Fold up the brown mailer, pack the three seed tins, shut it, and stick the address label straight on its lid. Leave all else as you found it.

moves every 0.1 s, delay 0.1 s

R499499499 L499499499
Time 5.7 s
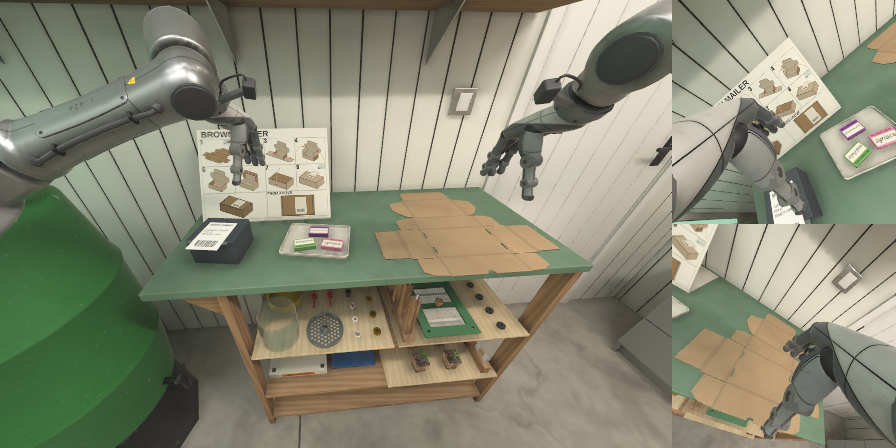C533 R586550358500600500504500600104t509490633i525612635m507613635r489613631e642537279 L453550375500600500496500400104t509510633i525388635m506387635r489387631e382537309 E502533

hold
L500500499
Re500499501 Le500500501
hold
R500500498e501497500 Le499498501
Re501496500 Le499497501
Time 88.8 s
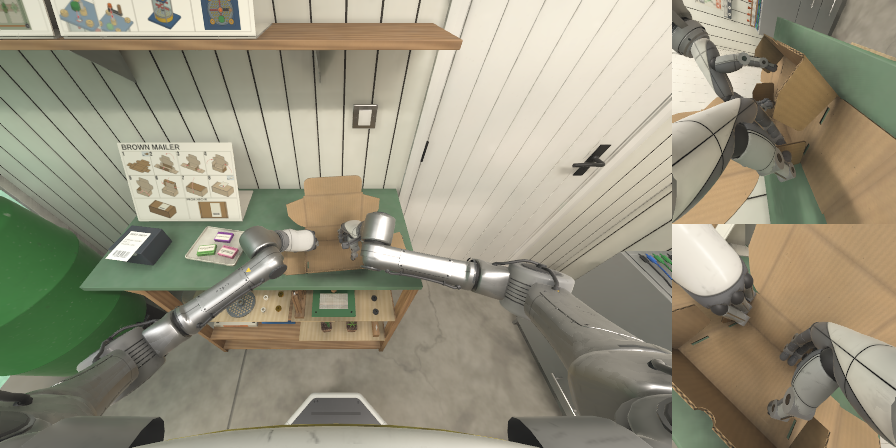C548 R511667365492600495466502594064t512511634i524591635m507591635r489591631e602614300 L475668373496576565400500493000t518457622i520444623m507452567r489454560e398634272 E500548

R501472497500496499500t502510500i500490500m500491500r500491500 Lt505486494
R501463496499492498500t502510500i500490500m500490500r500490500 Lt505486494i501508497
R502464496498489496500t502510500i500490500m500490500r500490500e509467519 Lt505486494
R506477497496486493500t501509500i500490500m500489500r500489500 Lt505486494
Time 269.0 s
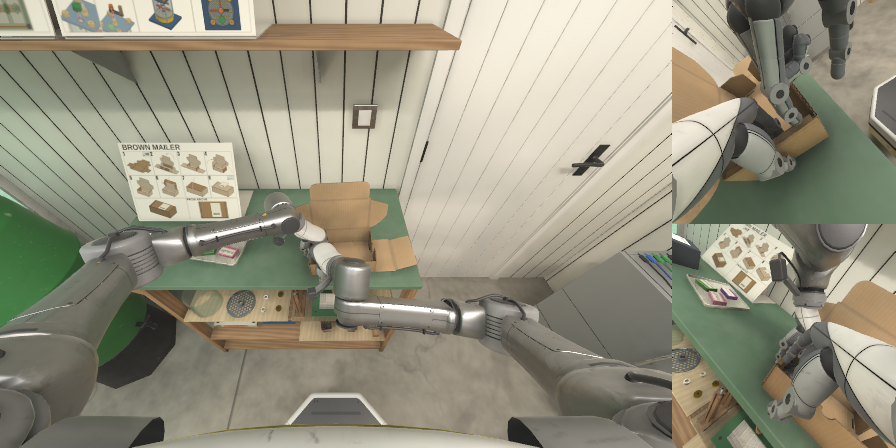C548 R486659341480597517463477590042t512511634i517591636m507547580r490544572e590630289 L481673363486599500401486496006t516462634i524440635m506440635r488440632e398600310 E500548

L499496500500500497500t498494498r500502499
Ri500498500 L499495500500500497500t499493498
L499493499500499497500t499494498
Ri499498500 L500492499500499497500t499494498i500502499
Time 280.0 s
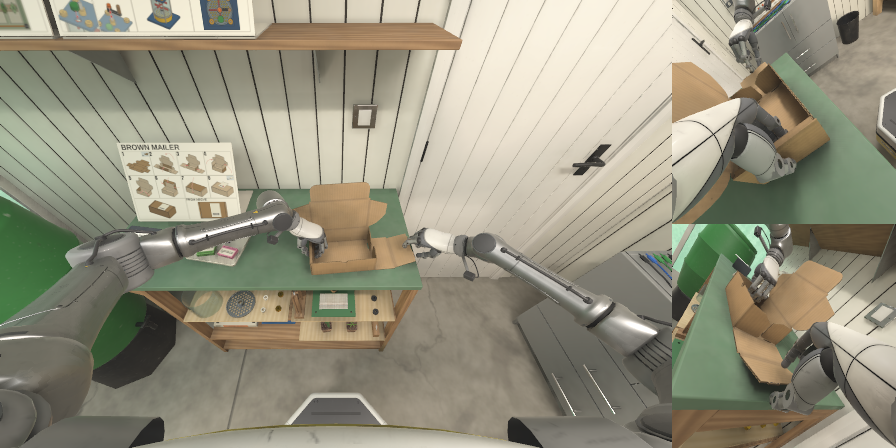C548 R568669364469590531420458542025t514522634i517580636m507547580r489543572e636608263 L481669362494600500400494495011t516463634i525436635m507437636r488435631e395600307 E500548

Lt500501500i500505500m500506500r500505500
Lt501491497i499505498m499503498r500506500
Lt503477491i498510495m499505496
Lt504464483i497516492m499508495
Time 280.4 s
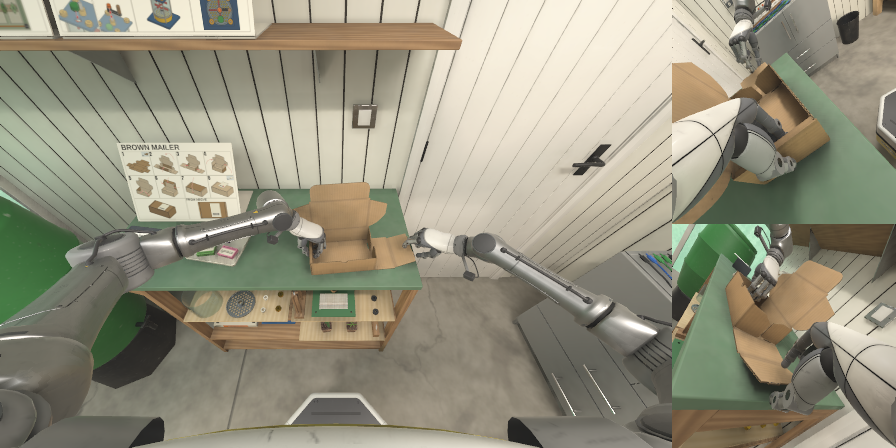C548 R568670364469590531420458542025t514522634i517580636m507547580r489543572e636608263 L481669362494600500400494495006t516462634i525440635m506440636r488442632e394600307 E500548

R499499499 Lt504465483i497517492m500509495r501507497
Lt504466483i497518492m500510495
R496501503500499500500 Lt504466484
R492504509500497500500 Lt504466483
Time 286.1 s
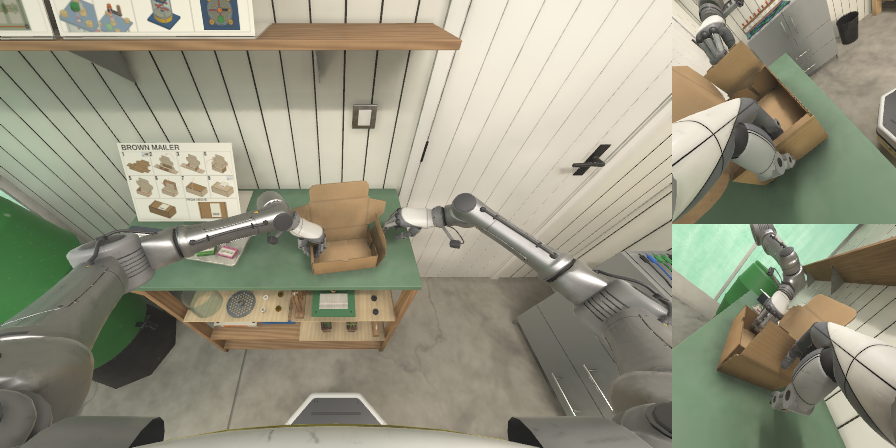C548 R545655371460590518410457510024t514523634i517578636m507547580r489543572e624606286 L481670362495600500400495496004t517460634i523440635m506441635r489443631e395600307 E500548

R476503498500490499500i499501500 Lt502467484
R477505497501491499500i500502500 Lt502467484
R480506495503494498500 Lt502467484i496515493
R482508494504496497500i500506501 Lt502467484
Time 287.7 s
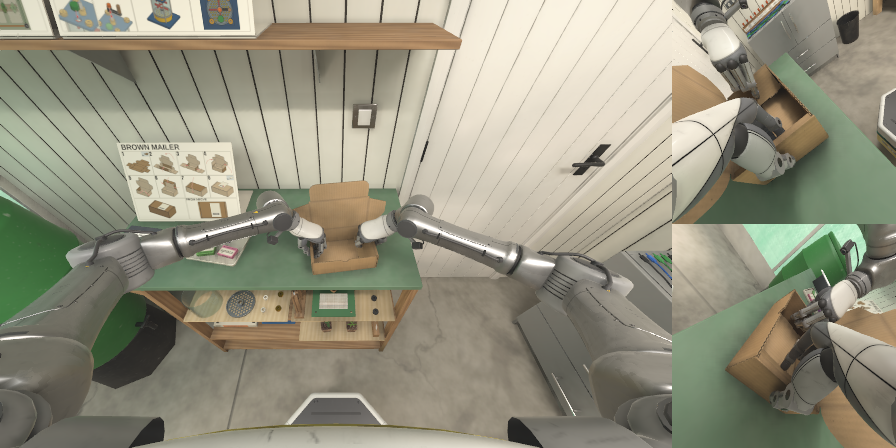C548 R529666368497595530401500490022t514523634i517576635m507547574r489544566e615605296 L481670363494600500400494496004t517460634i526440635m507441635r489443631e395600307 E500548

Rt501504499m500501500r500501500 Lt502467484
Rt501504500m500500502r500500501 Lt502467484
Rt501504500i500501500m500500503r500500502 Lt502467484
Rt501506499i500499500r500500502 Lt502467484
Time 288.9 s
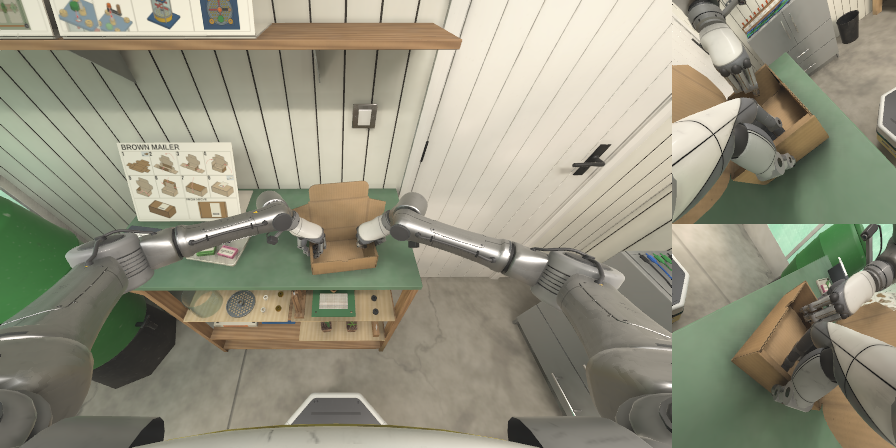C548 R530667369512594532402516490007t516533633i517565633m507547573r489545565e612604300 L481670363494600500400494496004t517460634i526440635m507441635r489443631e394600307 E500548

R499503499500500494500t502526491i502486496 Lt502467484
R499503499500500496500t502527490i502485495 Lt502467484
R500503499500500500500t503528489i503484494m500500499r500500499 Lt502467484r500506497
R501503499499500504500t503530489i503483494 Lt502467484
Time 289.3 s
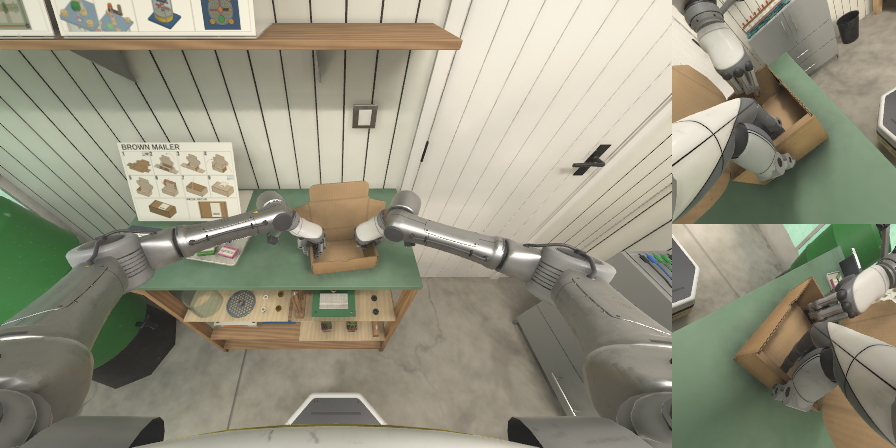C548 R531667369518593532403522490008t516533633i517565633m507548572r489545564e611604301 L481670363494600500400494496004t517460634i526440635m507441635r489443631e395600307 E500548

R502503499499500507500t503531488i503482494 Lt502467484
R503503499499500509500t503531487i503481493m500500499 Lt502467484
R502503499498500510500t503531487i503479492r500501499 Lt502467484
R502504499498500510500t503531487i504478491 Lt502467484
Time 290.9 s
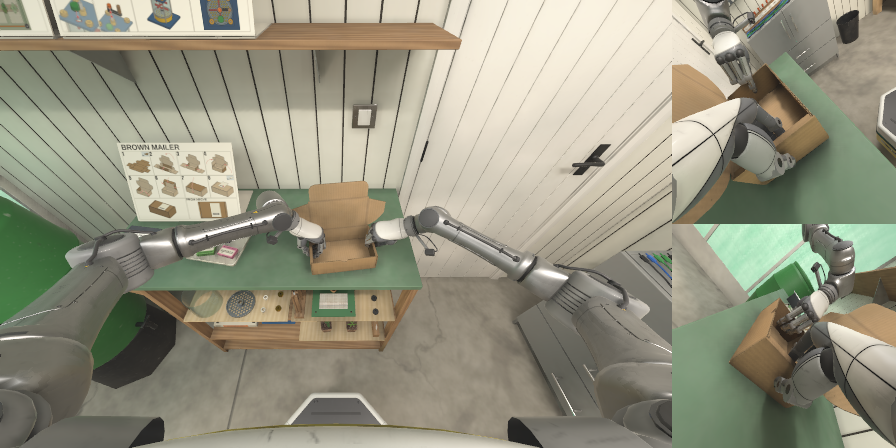C548 R533667369469591528405470491000t518543630i519561633m507549568r489547560e619609289 L481670363494600500400494496004t517460634i526440635m507441635r489443630e394600307 E500548

Rt502530485 Lt502467484
Rt502530485 Lt502467484
R496504498499500501500t502530485 Lt502467484
R495504498495499499500t502530485 Lt502467484
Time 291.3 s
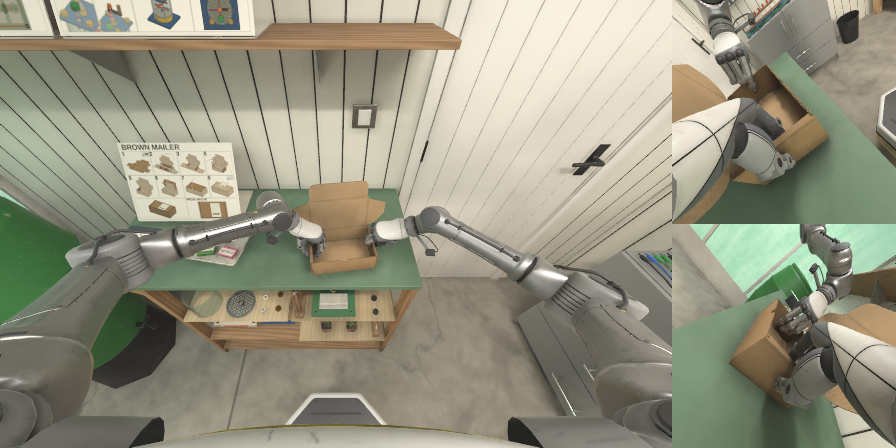C548 R533667369468591527405470491000t518543631i519562633m507549568r489547560e619610289 L481670363494600500400494496004t517460634i526440635m507441635r489443630e394600307 E500548

R495504499489497495500t502530485 Lt502467484
R494504499485496493500t502530485 Lt502467484
R494505499484497492500t502530485i504472485 Lt502467484
R494507499486497493500t502530485 Lt502467484
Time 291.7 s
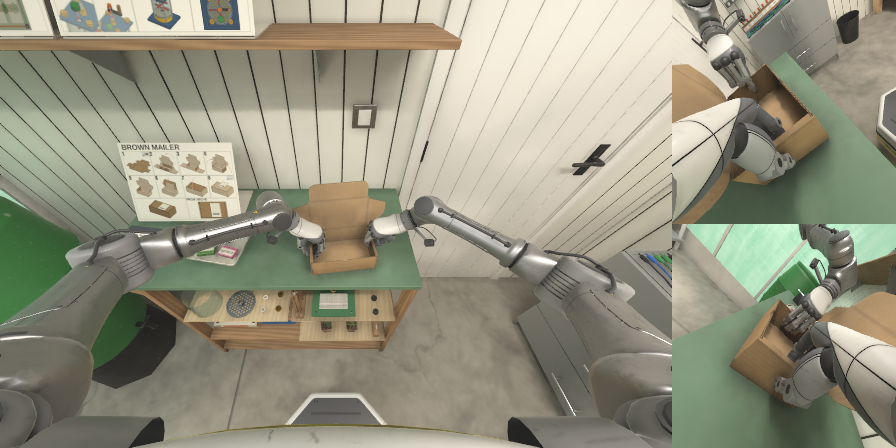C548 R533667370477597509403478491000t518543631i519561633m507549568r489547560e613605299 L481670363494600500400494496004t517460634i526440635m507441635r489443630e394600307 E500548

R494510498489497494500t503530485i505471484 Lt502467484
R495511497493499496500t503530485 Lt502467484
R496511497496500499500t503530485 Lt502467484
Rt503530485 Lt502467484
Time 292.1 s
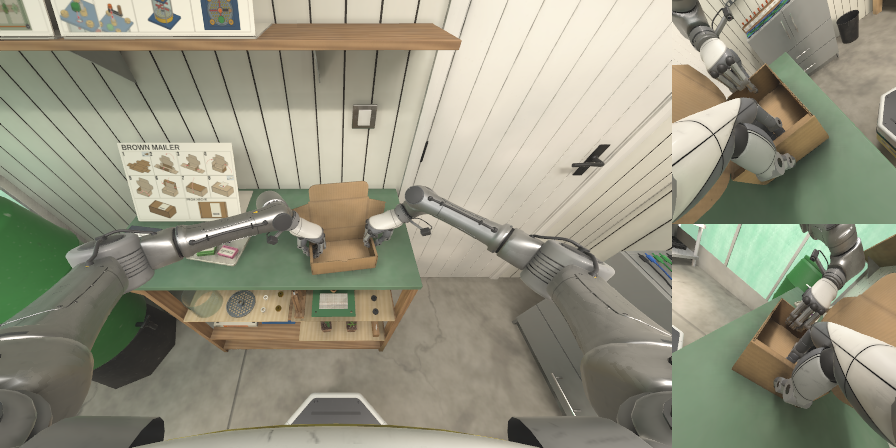C548 R533668370483598499402483491000t517542631i518561633m507549567r489547560e610603304 L481670363494600500400494496004t517460634i526440635m507441635r489443630e395600308 E500548

Rt503530485 Lt502467484i496516493
Rt503529487i505473486 Lt502468486i496515494m499507497r500505497
R497509497t501515494i502486494m500500501 Lt501484494i498507497m499503498r500503499
R498507498t500500499i499500500 L500502499t500501500i501500500m501500500r500500501
R498504499t500499500i500501500 Li501499500m500499500r500499500
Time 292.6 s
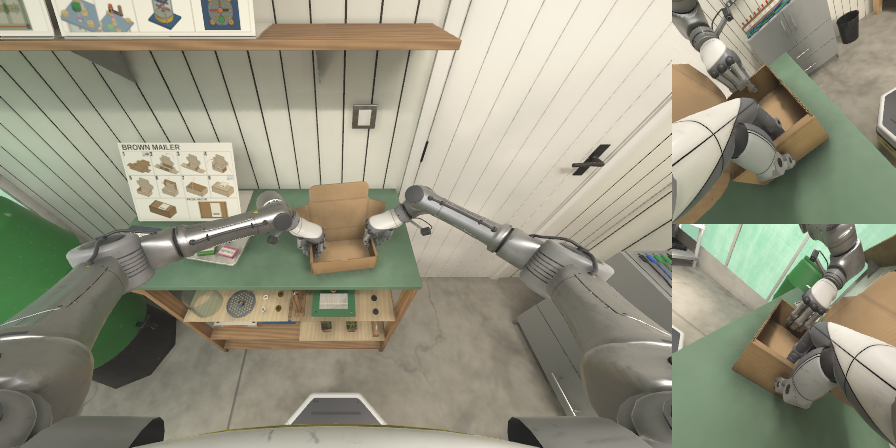C548 R533668370482598499402482491000t517541631i518561633m507549566r489547560e609603304 L481670363494600500400494496006t517462634i526440635m507441635r488442631e395600308 E500548

R500501499m500500501 L499501500m500499500
R500495499t500501500i500501500m500500501e499495504 L499495499t500499500i500499500m500499500r500498499
R500487499t500500499i500501500 L499486499t500500499i500498500m500498500r500498500
R500476499t499495500i500506500m500499501r500499501 L500475499t499504500i500495500m500494500r500494500
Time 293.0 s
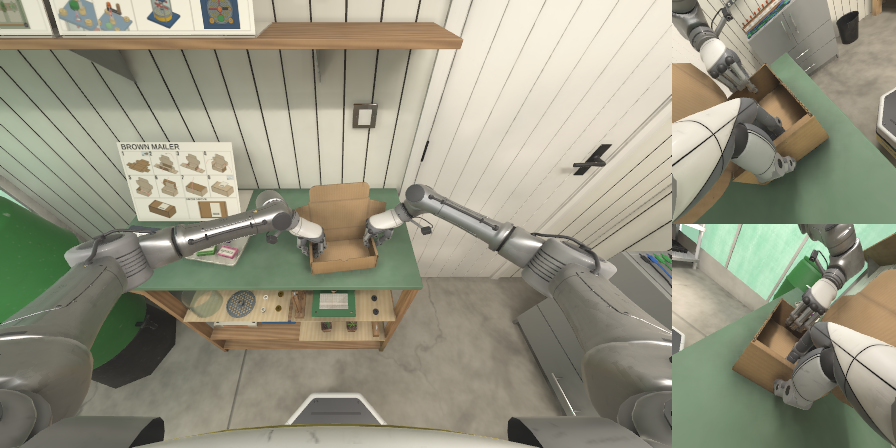C548 R533665369482598498402482491001t517539631i518564634m507549567r489547560e611601303 L481667362494600500400494496009t516463634i526437635m507439635r488440630e394599307 E500548

R500468498t498489502i499510501m500499505r500498505 L500466498t499508500i500489500m500490500r500489501
R500465498t498489503i499509502m500499508r500497507 L500462498t498509500i499489500m500490500r500489501
R500467499t499493502m500499509r500498507 L500464499t499506500i499494500m499493500r500491501
R500474500m499500506r500499505 L500471499
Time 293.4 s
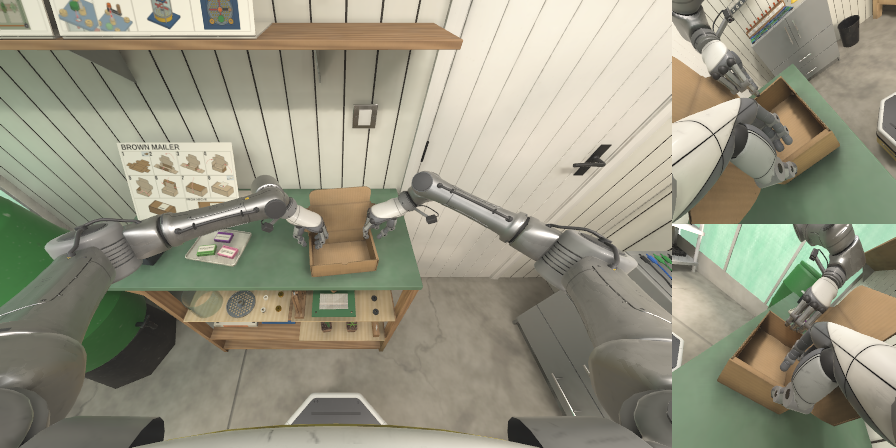C548 R533651369482598498402482491017t515528634i517574635m507547575r489544567e615595304 L481652362494600500400494496029t515472634i526426635m507427635r488428631e391592309 E500548

R500482500r500500504 L500480499r500498500
R500489499m500500502 L500489499
Rm500500502 L500495499
Rm500500502 L500498499t500499500
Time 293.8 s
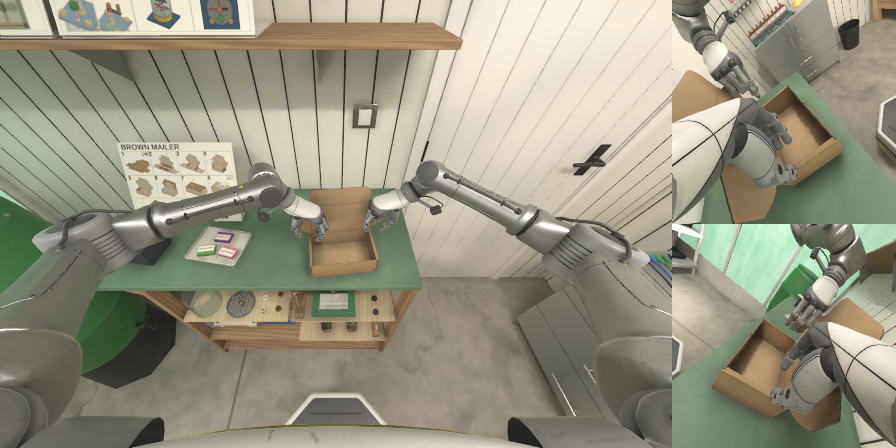C548 R533646369482598498402482491017t515527634i517575635m507547579r489544571e616592304 L481646362494600500400494496031t515473634i525426635m506426635r488426632e390589309 E500548

hold
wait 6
Lt499505501i499493502m500505497r500502499
Lt497517502i496480503m499518484r500515491
Lt495529501i496470501m499527463r500530470
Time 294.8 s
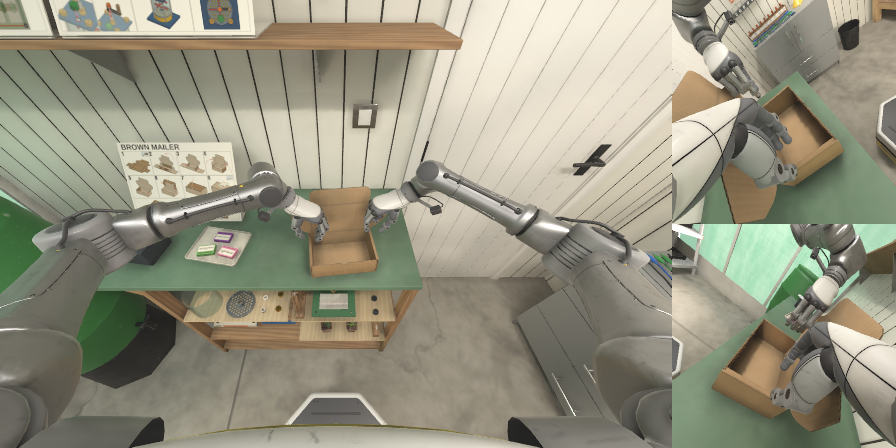C548 R533646369482598498402482491017t515527634i517575635m507547580r489544571e616592304 L481646362494600500400494496034t514475635i525421637m506430632r488428630e390589310 E500548

Lt495530498i494472497m501519454r500526454
Lt497520496i494483496m501507470r501512455
Lm501499485r501501474
Lm500499495
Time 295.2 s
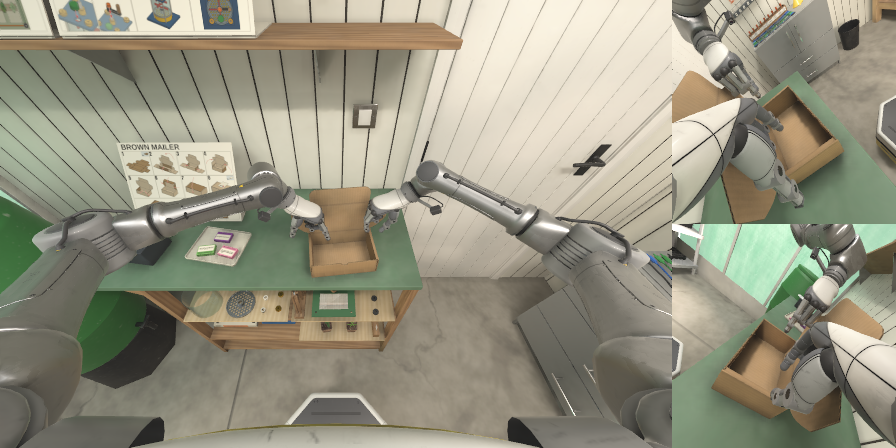C548 R533646369482598498402482491017t515527634i517575635m507547580r489544571e616592304 L481646362494600500400494496071t509508633i517389635m506454585r489457577e390589310 E500548

Lt500501500m500499497r500499497
Lm500500499
Lr500500499
hold
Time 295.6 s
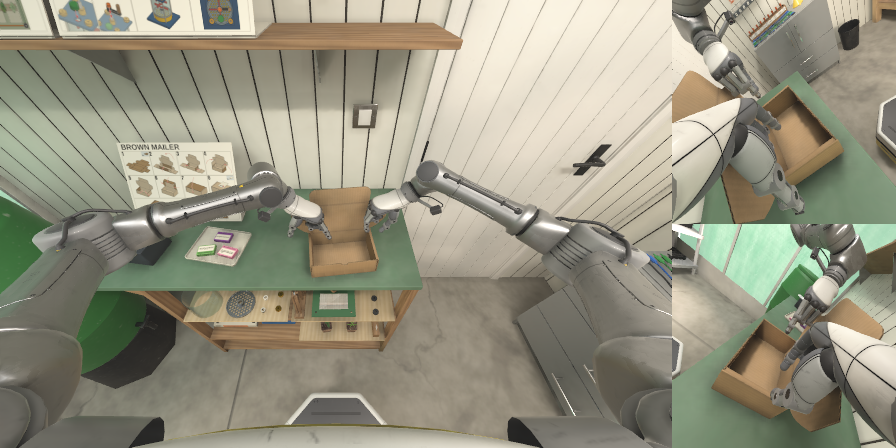C548 R533646369482598498402482491017t515527634i517575635m507547580r489544571e616592304 L481646362494600500400494496073t509510633i516388634m507453581r489457571e390589310 E500548

hold
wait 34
R506498494499505499500 L490499495500497500500t501496501i500506501
R513498489498510499500e517495488 L479499491500492500500t501492501i500509501e480497487
R518498485497513499500 L467499485501488499500t502490501i500511501
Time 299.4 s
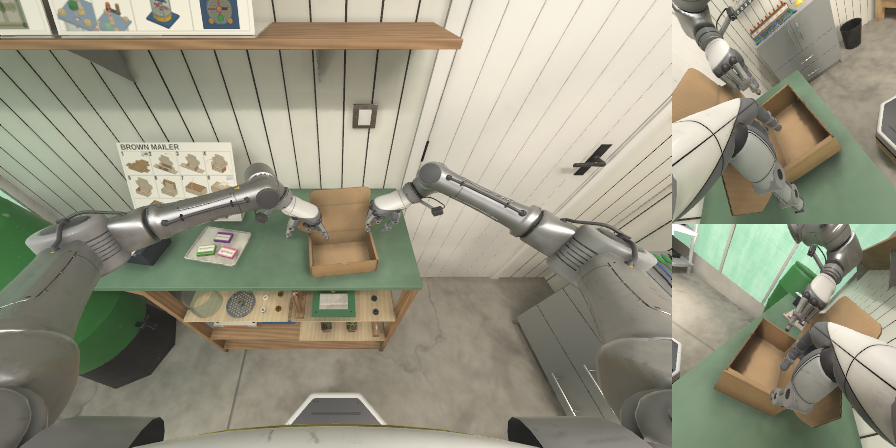C549 R536646367483599497401483499017t515527634i517575635m507547580r489544571e620591301 L477646360494600499401494490066t509505634i516394635m507453581r489457571e385588306 E500548

R521497483497516499500 L458500482501485499500t502490500i500510500
R521497482497517499500 L454500483500483499500t502490500i500510500
R522498482496517499500 L453500487500482499500t502491500i500510500
R522498483496517499500 L456501494500482500500t502490500i500510500
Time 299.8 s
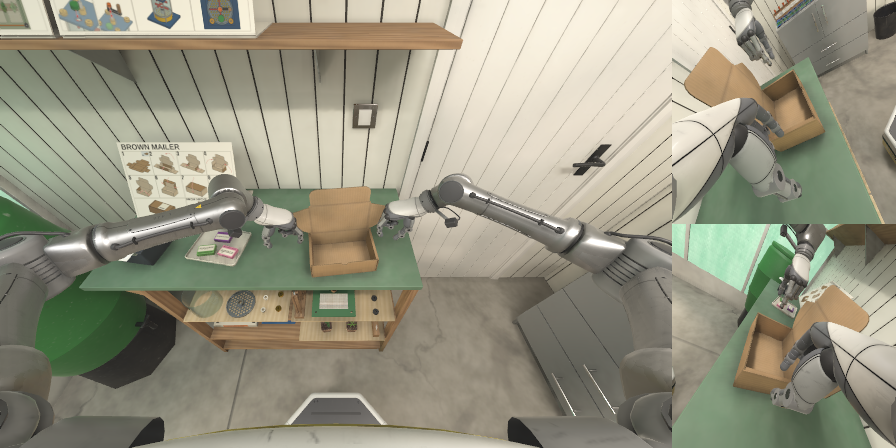C548 R545645360484599496404486525017t515527634i517575635m507547580r489544571e632588290 L457646355496600500406496465046t512492634i516408635m507453581r489457571e369586291 E500548

R522498484497517499500 L460501500500482500500t502490500i500505500
R523499483497517499500 L463500505501482500500t500497500i500505500
R523498483496517499500 L464500507501482500500t500498500
R522497483496517500500 L465500508501482499500t500499500
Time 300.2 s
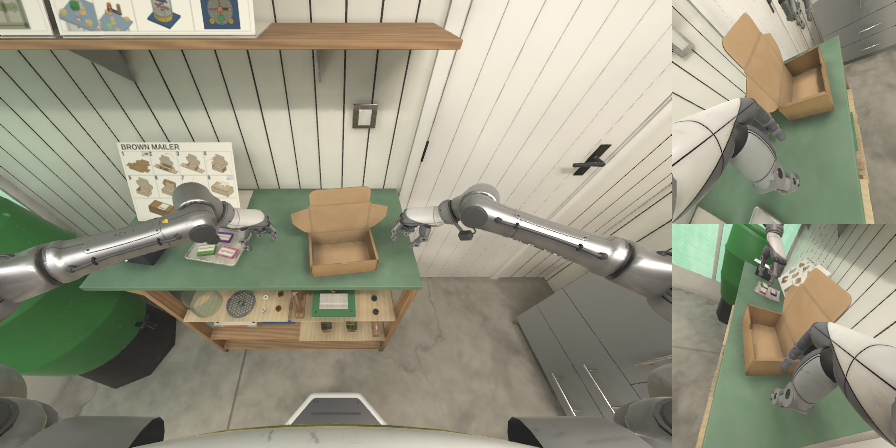C548 R555644353485599495414489550017t515527634i517575635m507547580r489544571e641584278 L440647356497600499419497441035t513485634i516415635m507453581r489457571e361584279 E500548

R521498483497517499500 L465500510501482499500
R522498483497517499500 L465500510501482500500t500501500i500502500
R522498483496517499500 L466500510501482500500t500495499i501508499m500500498r500500499
R522498482496517499500 L465500510501482500500t500501500i500499500m500500499r501500500
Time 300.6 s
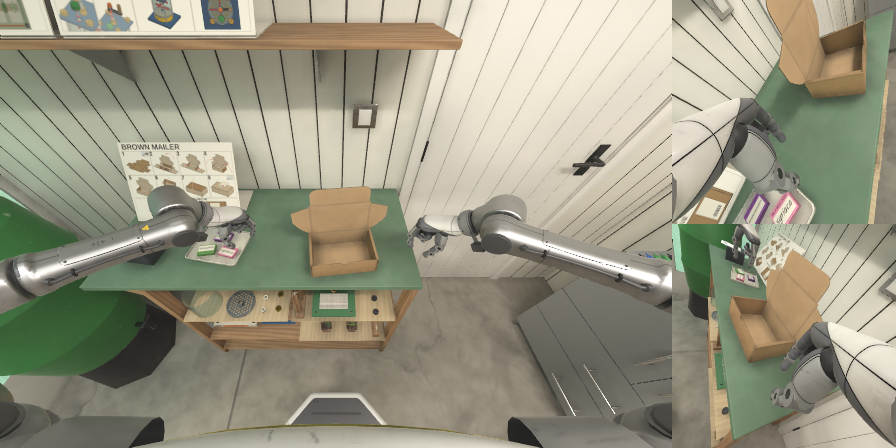C548 R565643346484599494430493571017t515527634i517575635m507547580r489544571e648581266 L425647362499600499439499421031t513483634i517419635m507453580r489457571e357584272 E500548

R522498483496517499500 L465500509501482500500t500499500i500497500m500500501r500500501
R522498483497516499500 L467499509501482500500m500500501r500500501
R521498483497515499500 L469500509501483500500
R517499487497513499500 L475500506501487500500
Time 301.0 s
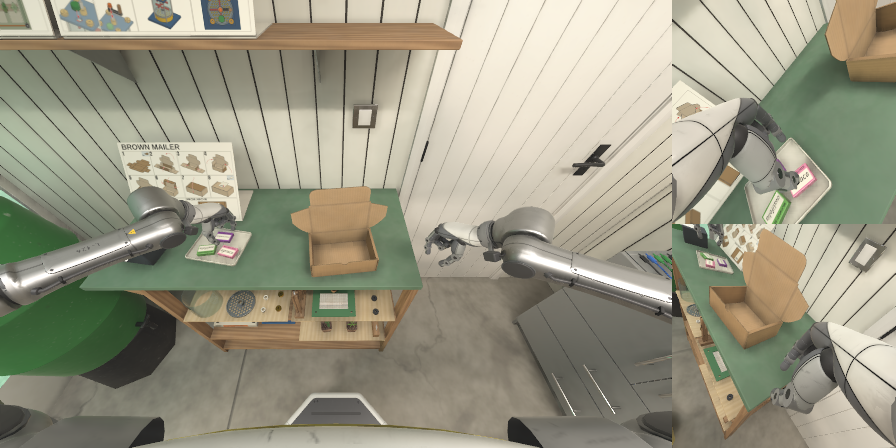C548 R575643339484598493450498587017t515527634i517575635m507547580r489544571e652578254 L410647366500600500463500407032t513483634i517416635m507453580r489457572e355584267 E500548

R512499491498509499500 L483499504501491500500
R505499495499505499500 L491500502
L497500501500499501500
R500500499
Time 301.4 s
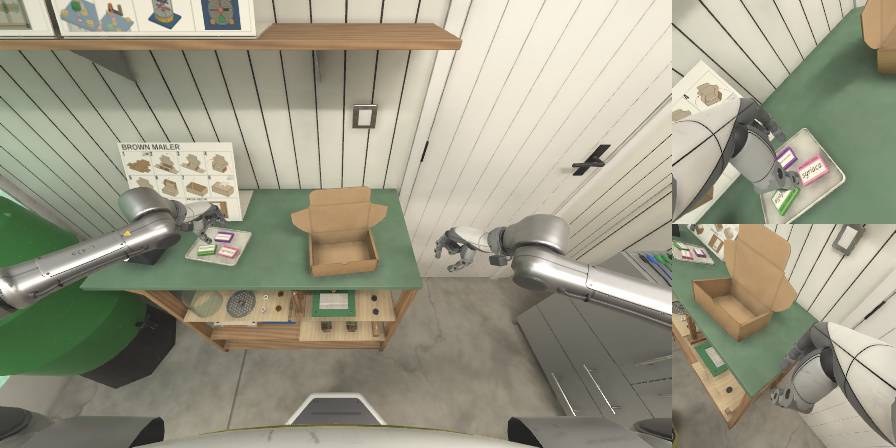C548 R578643337484598492458500591017t515527634i517575635m507547580r489544571e653577251 L405647368500600500470500405032t513482634i517416635m507453580r489457572e355585266 E500548

L501499499
hold
hold
L501499498
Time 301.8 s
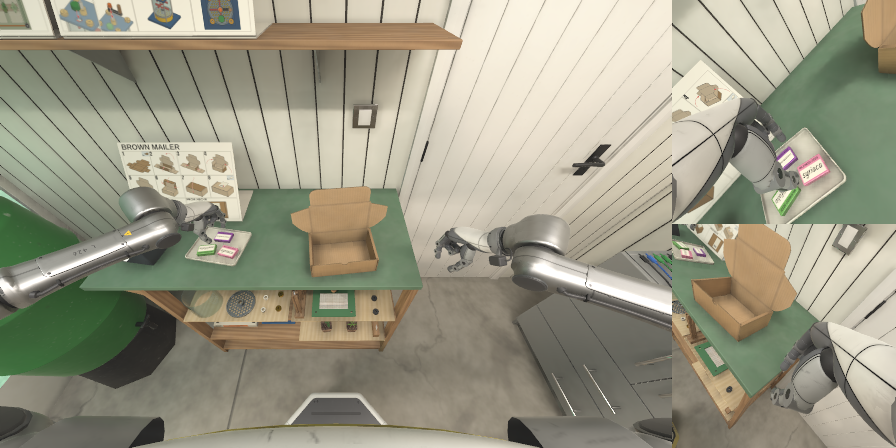C548 R578643336484598492458500591017t515527634i517575635m507547580r489544571e653577251 L405647368499600500470500405032t513482634i517416635m507453580r489457572e355585266 E500548

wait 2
R500499499
hold
L500498499
L500503499
L500512499
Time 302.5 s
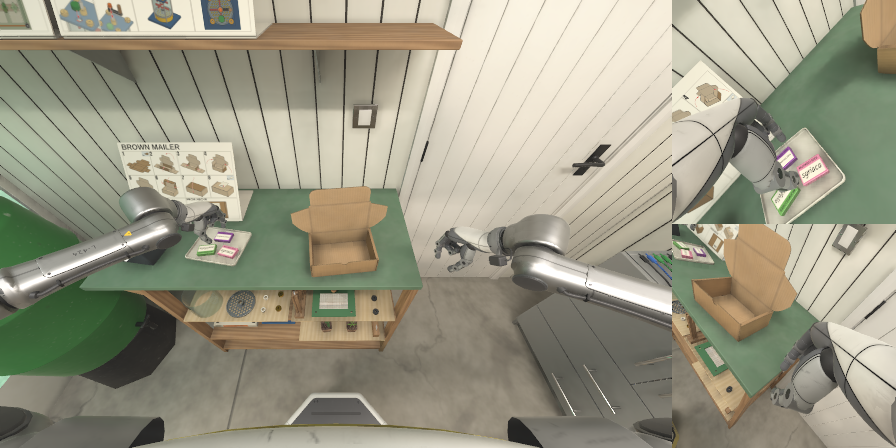C548 R578643336484598492458500591017t515527634i517575635m507547580r489544571e653577251 L405647368499600500470500405032t513482634i517416635m507453580r489457572e355585266 E500548

L500523498500499500500
L499532497
L498536497
L499534498
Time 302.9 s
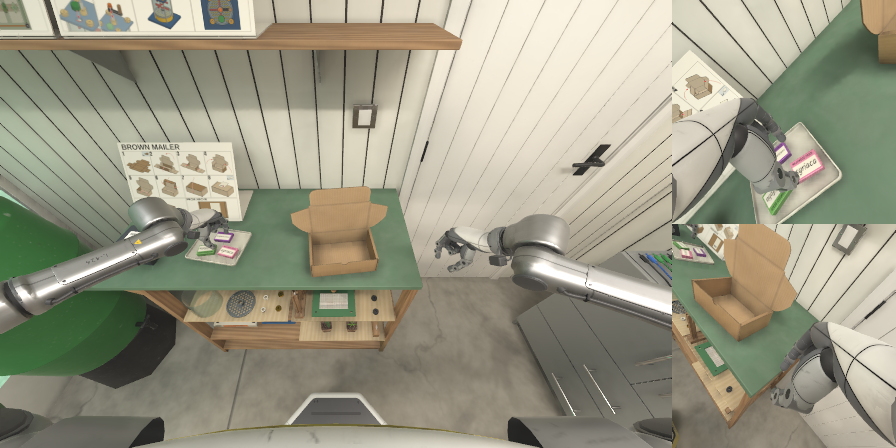C548 R578643336484598492458500591017t515527634i517575635m507547580r489544571e653577251 L405659367500600500471500404032t513482634i517416635m507453580r489457572e358593265 E500548

L500527498e507514501
L500519498
L500514499
L500512499
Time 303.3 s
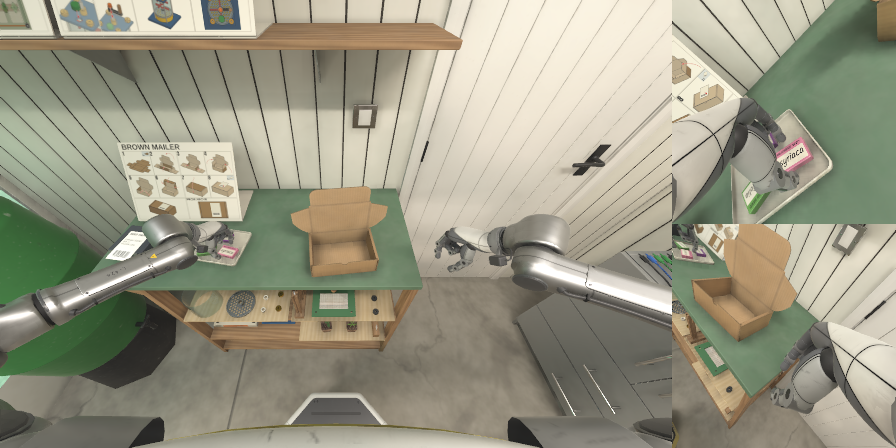C548 R578643336484598492458500591017t515527634i517575635m507547580r489544571e653577251 L405670367499600500471500404032t513482634i517416635m507453580r489457572e361598265 E500548

L500508499
L499503499500499500500
hold
L500500498t500501500
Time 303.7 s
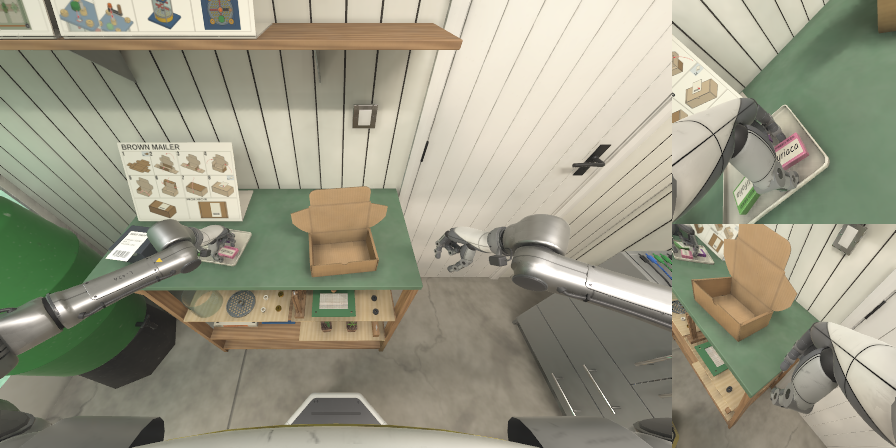C548 R578643336484598492458500591017t515527634i517575635m507547580r489544571e653577251 L405673367500600500472500404031t513482634i517416635m507453580r489457572e361600265 E500548

hold
L500499499t501497500i500503500
Lt501493500i500506500
Lt502490500i500509500
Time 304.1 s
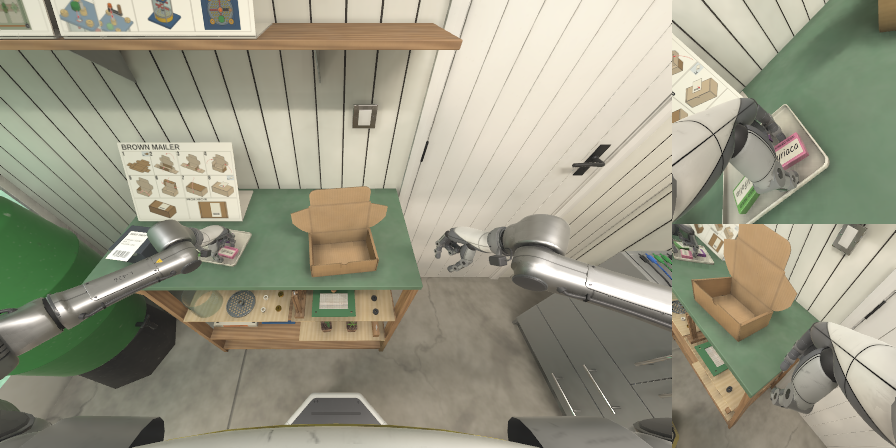C548 R578643336484598492458500591017t515527634i517575635m507547580r489544571e653577251 L405673367500600500472500404029t514480634i517418635m507453580r489457572e361600265 E500548

Lt502491500i500510500
Lt500498499i500504499r500500499
Lt500492498i501510498m500500497r500500497
Lt501485496i502515496r500500497
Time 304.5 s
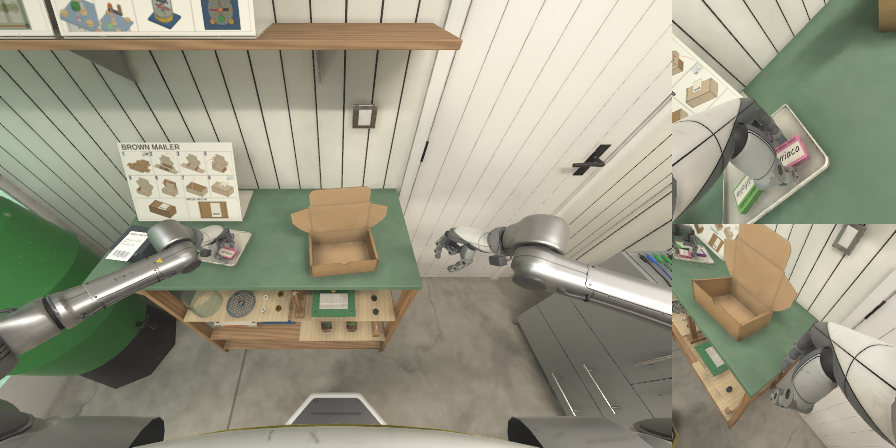C548 R578643337484598492458500591017t515527634i517575635m507547580r489544571e653577251 L405673367500600500472500404021t514475634i517423635m507453579r489457571e361600265 E500548

Lt501484497m500500496r500500497
L500495499t501483496i502516496m500500497r500500497
L500487499t501483496m500500497r500500497
L500478499t501483496m500500497r500500497
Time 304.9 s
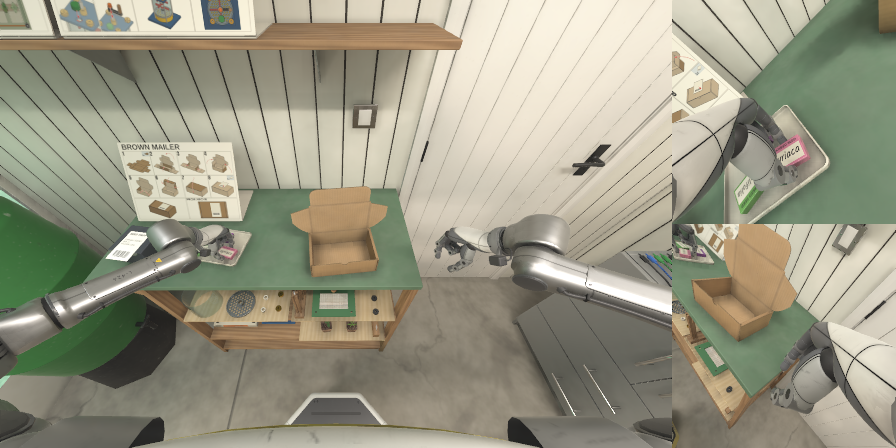C548 R578643336484598492458500591017t515527634i517575635m507547580r489544571e653577251 L405671367499600500472500404020t514474634i517424635m507453575r489457566e361599265 E500548

L501471499t501483496m500500497r500499497
L500472499t501483496m500500497r500499497
L500477499t501483496m500500497r500499497
L500485499t501483496m500500497
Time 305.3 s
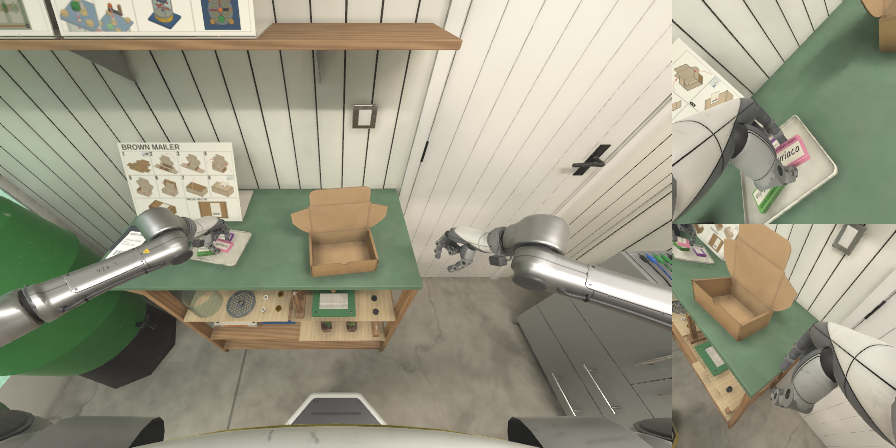C548 R578643336484598492458500591017t515527634i517575635m507547580r489544571e653577251 L405660367499600500472500404020t514474634i517424635m507453571r489455562e358592265 E500548

Lt501483496m500499497r500499498
L500498499t501483496
Lt501483496m500499499r499498499
Lt501483496
L500492499t501483496
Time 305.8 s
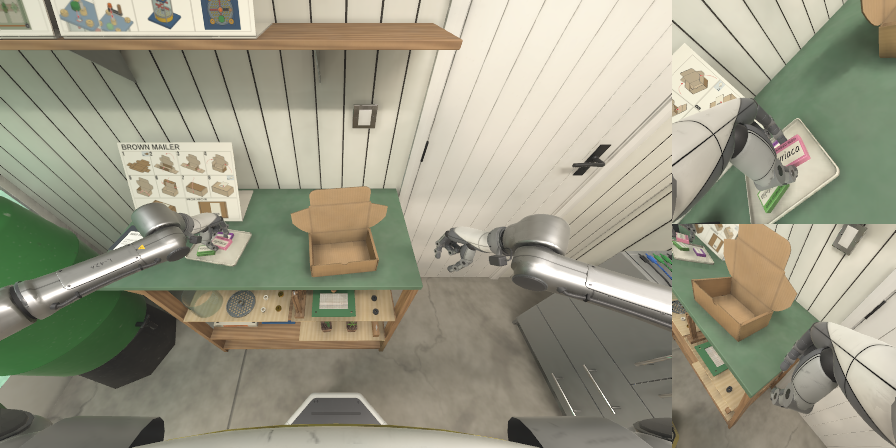C548 R578643336484598492458500591017t515527634i517575635m507547580r489544571e653577251 L405658367500600500472500404021t514474634i517424635m507452568r489454560e357591265 E500548

L500480499t501483496
L510475496500499500500t501483496
L528479491500497500500t501483496
L542486488500495500500t501483496
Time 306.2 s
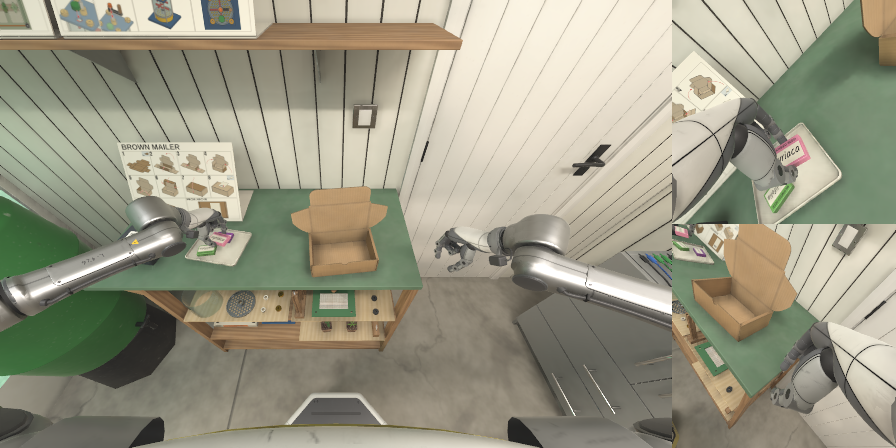C548 R578643336484598492458501591017t515527634i517575635m507547580r489544571e653577251 L408651366499600500473500404021t514474634i517424635m507452568r488453560e357589266 E500548

L549493486500494500500t501483496
L551498485500493500500t501483496
L552500484500493500500t501483496
L552500484500494500500t501483496e527530519
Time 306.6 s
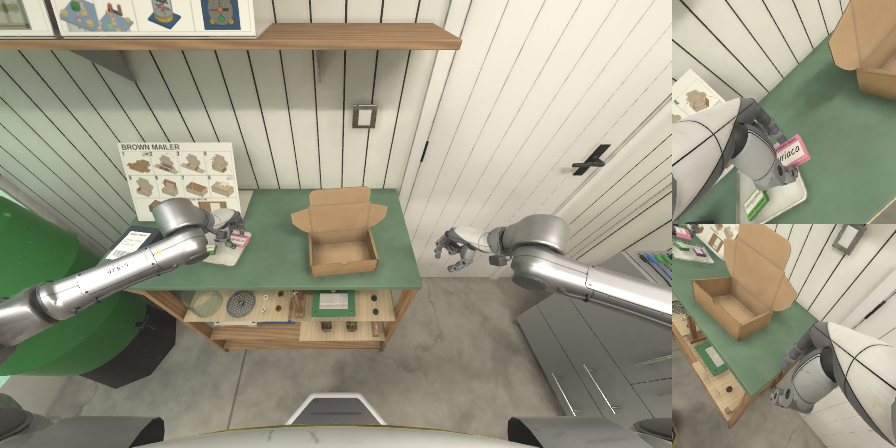C548 R578643337484598492458501591017t515527634i517575635m507547580r489544571e653577251 L430648360500600500483500401021t514474634i517424635m507452568r488453560e365602271 E500548

L552500485500494500500t501483496e531528523
L553500489500494500500t501483496e537528526
L553500493500494500500t501483496e542527528
L553499498499495500500t501483496e546523530
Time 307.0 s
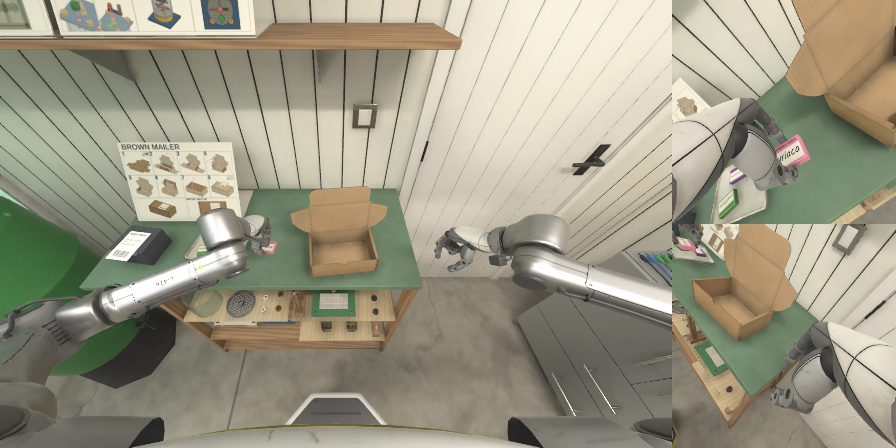C548 R578643337484598492458501591017t515527634i517575635m507547580r489544571e653577251 L453648354500600501493501400021t514474634i517424635m507452568r488453560e380614281 E500548

L553499503499496500500t501483496e549519531
L553499506500496500500t501483496e550514531
L553500507500496500500t501483496e551511529
L552499508500497500500t501483496e552508526
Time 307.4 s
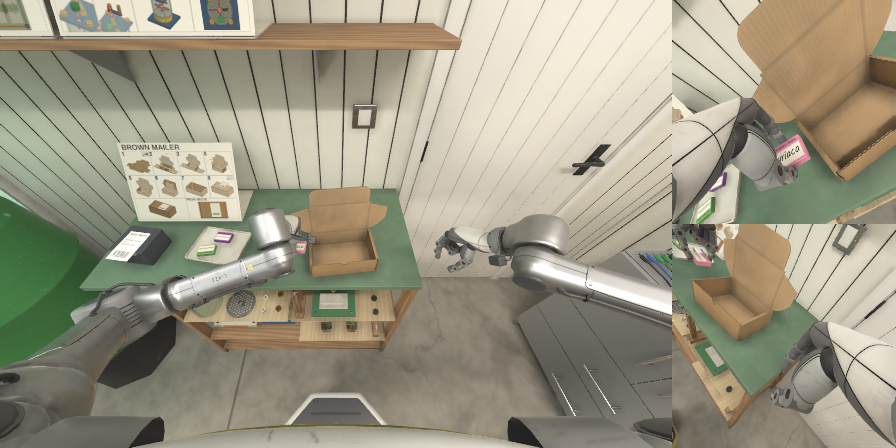C548 R578643336484598492458501591017t515527634i517575635m507547580r489544571e653577251 L477648356500600500500500400021t514474634i517424635m507452568r488453560e402621294 E500548

L552499508501497500500t501483496e552505523
L552499507501496500500t501483496e552502520
L552500507500496500500t501483496e552499518
L550503507500496500500t501483496e551498514
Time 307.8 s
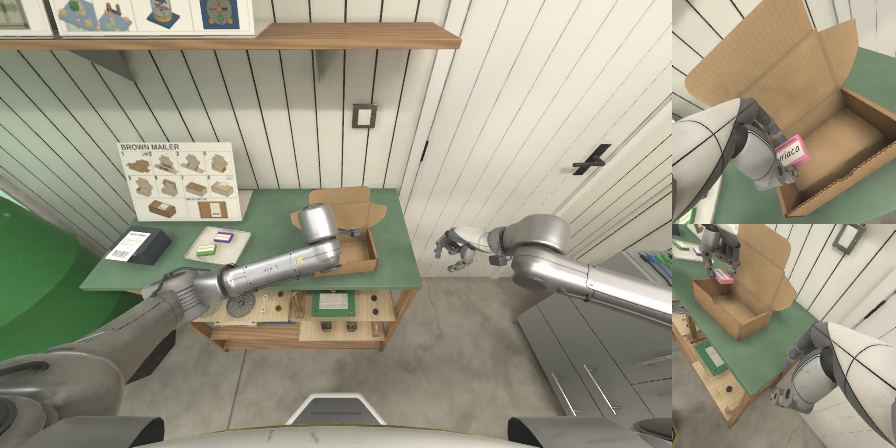C548 R578643336484598492458501591017t515527634i517575635m507547580r489544571e653577250 L500649360499600499506499400021t514474634i517424635m507452568r488453560e425622303 E500548

L548510507501497499500t501483496e548498509
L536522505501498499500t501483496e535502501
L517538502t501483496e517508493
L504542500501499499500t501483496e504510489
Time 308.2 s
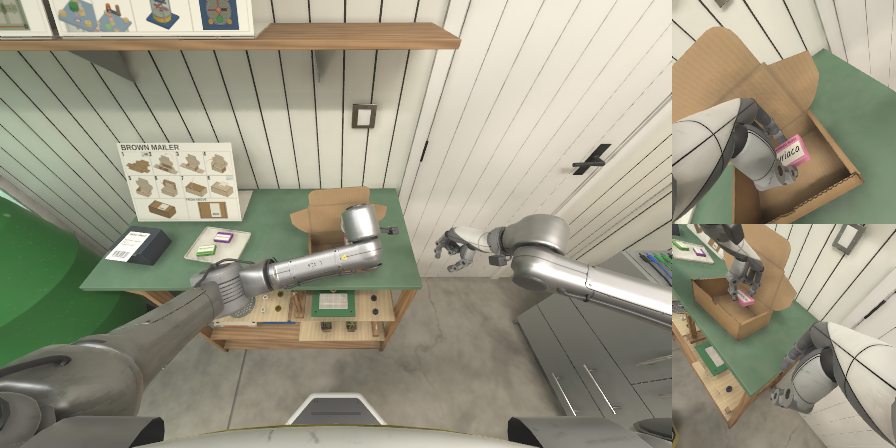C548 R577643336484598492458500591017t515527634i517575635m507547580r489544571e652577250 L518656363499600499510499401021t514474634i517424635m507452568r488453560e440623304 E500548

L498536499t501483496
L497527499t501483496
L498521499t501483496
L498514499t501483496
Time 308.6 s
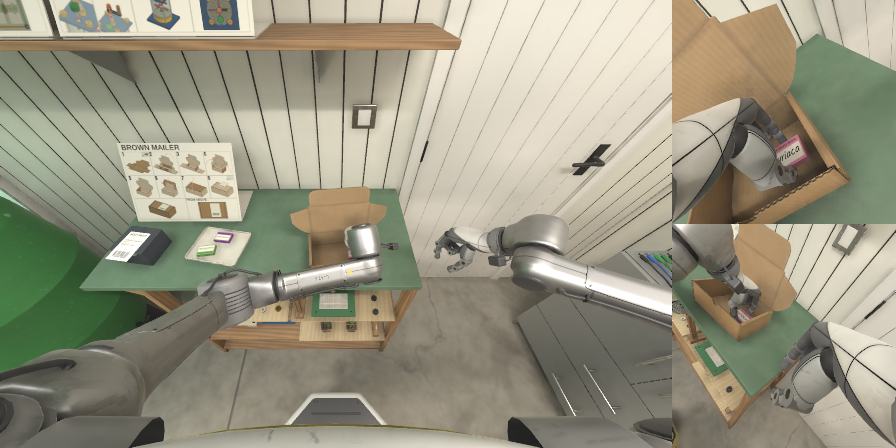C548 R577643336484598492458500591017t515527634i517575635m507547580r489544571e652577250 L519671363499600500511500401021t514474634i517424635m507452568r488453560e441627300 E500548

Lt501483496
Lt501483496
Lt501483496
Lt501483496
